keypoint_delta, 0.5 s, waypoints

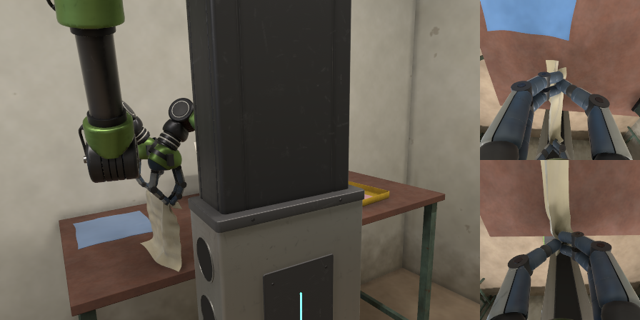R -208 290 921, 1 100 1, 83 -1 56, 0, tips 0 -7 143, 12 6 144, -12 6 145. L -304 290 1090, 0 100 -1, 87 1 50, 0, tips 0 3 142, 12 -4 145, -12 -4 145. Base. Camera 474, -1 20 98, 100 4 0

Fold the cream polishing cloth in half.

R499500500497500498505500503t500509495i500494497m500492497 L500500501503501500495501496t500492496i500507497m500507497 B500500500
